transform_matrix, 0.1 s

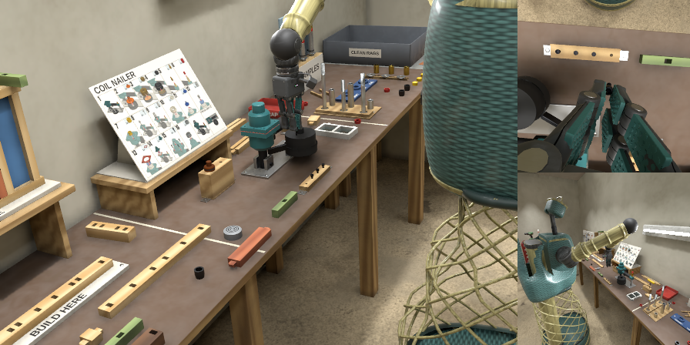R 583 -103 198, 0 0 -100, 37 93 0, 9. Base. Camera 13 1521 845, 35 -84 -42, -93 -35 -9
matrix: -0.927 0.374 -0.001 0.583 0.374 0.927 0.004 -0.103 0.002 0.003 -1.000 0.198; gripper: 0.009
base: 0.000 0.000 0.000

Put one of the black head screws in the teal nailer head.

matrix: -0.871 0.492 -0.006 0.611 0.492 0.871 -0.002 -0.125 0.004 -0.005 -1.000 0.240; gripper: 0.000
